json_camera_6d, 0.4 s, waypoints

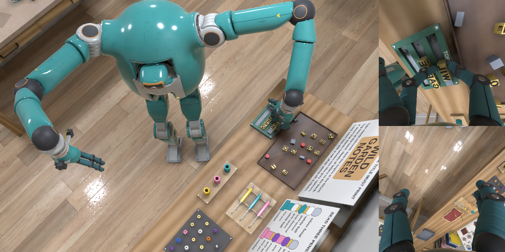R -373 138 1133, 12 45 89, 99 -5 -11, 126, tips 0 -75 146, 12 74 147, -12 74 147. L 390 -19 1446, 2 37 93, 42 84 -34, 65, tips 0 21 145, 12 -104 128, -12 -17 148. Base. Camera 1361, -12 -44 -89
{"right": {"position": [-0.373, 0.138, 1.133], "rotation": [0.004, -0.894, 0.449, 0.993, -0.051, -0.111], "gripper": 0.126, "thumb": [0.000, -0.075, 0.146], "index": [0.012, 0.074, 0.147], "middle": [-0.012, 0.074, 0.147]}, "left": {"position": [0.390, -0.019, 1.446], "rotation": [0.908, -0.397, 0.136, 0.419, 0.841, -0.343], "gripper": 0.065, "thumb": [0.000, 0.021, 0.145], "index": [0.012, -0.104, 0.128], "middle": [-0.012, -0.017, 0.148]}, "base": [0.000, 0.000, 0.000]}

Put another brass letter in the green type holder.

{"right": {"position": [-0.373, 0.138, 1.133], "rotation": [0.004, -0.894, 0.449, 0.993, -0.051, -0.111], "gripper": 0.126, "thumb": [0.000, -0.075, 0.146], "index": [0.012, 0.074, 0.147], "middle": [-0.012, 0.074, 0.147]}, "left": {"position": [0.390, -0.020, 1.443], "rotation": [0.908, -0.397, 0.136, 0.419, 0.841, -0.342], "gripper": 0.065, "thumb": [0.000, 0.020, 0.146], "index": [0.012, -0.103, 0.128], "middle": [-0.012, -0.020, 0.146]}, "base": [0.000, 0.000, 0.000]}
